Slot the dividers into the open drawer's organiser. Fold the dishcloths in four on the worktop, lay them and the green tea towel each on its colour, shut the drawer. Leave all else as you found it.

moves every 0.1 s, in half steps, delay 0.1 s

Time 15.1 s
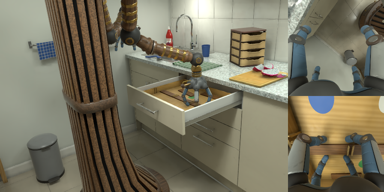C520 R574647615500600500523500597083t500449679i552500679m500552679r448500679e482532595 L465577776500600500552500414195t500610679i610500679m500390679r390500679e442541680

Rt500502500i498500500m500498500r502500500
Rt500514495i481500494m500481494r519500494
Rt500524490i467500486m500466486r533500486
Rt500529487i460500480m500459480r540500480
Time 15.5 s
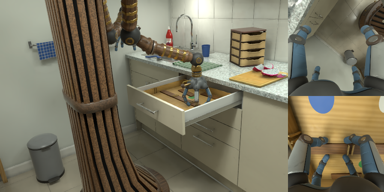C520 R574647615500600500523500597071t500455678i545500677m500545678r455500677e482532595 L465577776500600500552500414195t500610679i610500679m500390679r390500679e442541680

R498502496t500519491i470502484m502469484r530498485
Rt500519491
R498502499i474507486m509474485r526492486
Rm510476487
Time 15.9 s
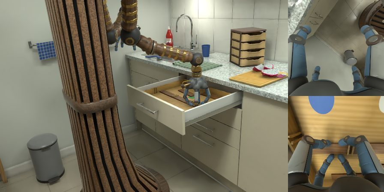C520 R574647615500600500524500597047t500464675i532492673m490531673r469510673e482532595 L465577776500600500552500414195t500610679i610500679m500390679r390500679e442541680

hold
hold
R498502499501498498500
hold
